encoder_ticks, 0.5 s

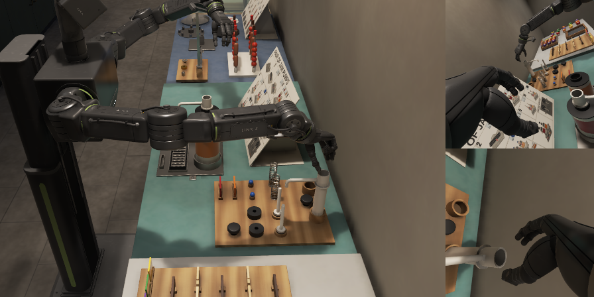R joints 102 30 -109 46 111 -43 -47, 755 -260 220, 36 -29 -89, 64 77 0, 50, tips 12 8 105, 20 71 106, 5 70 105, -9 33 56, -18 33 50. L joints 83 75 -59 93 133 -75 -34, 477 297 335, 0 -39 -92, -51 79 -34, 54, tips 13 -6 105, 20 -73 105, 6 -73 105, -8 -34 55, -18 -33 50. Torso joints 681. Base. Camera 475 -1217 957, 0 81 -58, 100 -1 -1
3204,2384,807,2572,3316,1564,1508,50,12,8,105,20,71,106,5,70,105,-9,33,56,-18,33,50,2990,2903,1382,3111,3557,1197,1662,54,13,-6,105,20,-73,105,6,-73,105,-8,-34,55,-18,-33,50,681,0,0,2048

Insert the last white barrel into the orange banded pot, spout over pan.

3181,2374,820,2536,3319,1569,1479,51,12,8,105,20,71,106,5,70,105,-9,33,56,-17,33,49,2990,2903,1382,3111,3557,1196,1662,54,13,-6,105,20,-73,105,6,-73,105,-8,-34,55,-18,-33,49,681,0,0,2048
